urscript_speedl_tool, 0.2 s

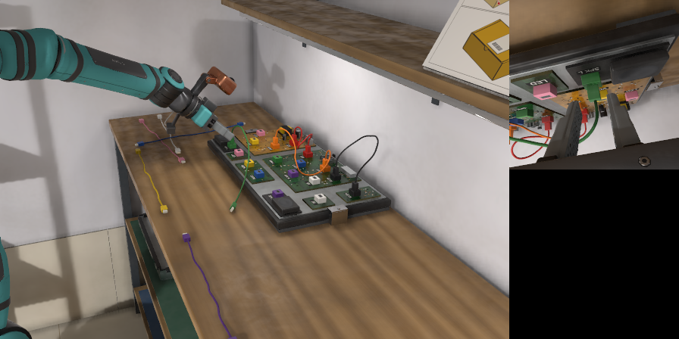R -83 536 1431, 69 67 27, -36 -1 93, 30. Base. Camera 616, 0 41 91, 100 1 0

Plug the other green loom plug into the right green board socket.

speedl(in_tool([0.050, -0.178, -0.131, 0.19, 0.39, -0.47]), a=5)
rq_move(186)
set_base([0.000, 0.000, 0.00])
